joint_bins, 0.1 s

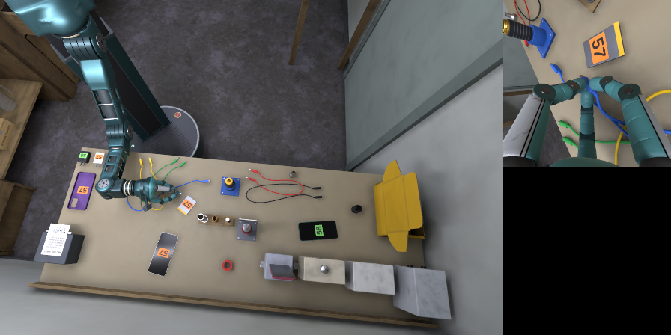R joints 35 32 78 87 -88 109, 597 -99 47, 46 58 -67, -41 -53 -74, 7, tips 0 -10 153, 11 6 153, -10 6 153. Torso joints 553. Base. Camera 957 4 1072, -22 20 -95, 64 77 1

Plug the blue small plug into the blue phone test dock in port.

125 128 128 126 132 128 0 128 128 128 127 127 127 129 127 127 128 128 128 128
